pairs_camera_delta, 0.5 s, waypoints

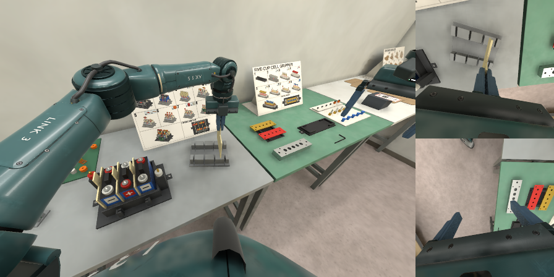R 427 -45 355, 1 76 65, -63 -51 59, 110. L 49 -46 547, 1 75 66, 100 -3 3, 3. Base. Camera 497, 0 -75 -66

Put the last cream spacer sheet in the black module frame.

R: position x=-1 y=+0 z=+0 rotation rx=+0.0 ry=+0.0 rz=+0.0 | L: position x=-153 y=+11 z=-100 rotation rx=-0.1 ry=-9.2 rz=-8.7 grip=-3 | base forward=+0 left=+0 turn_left=+0.0
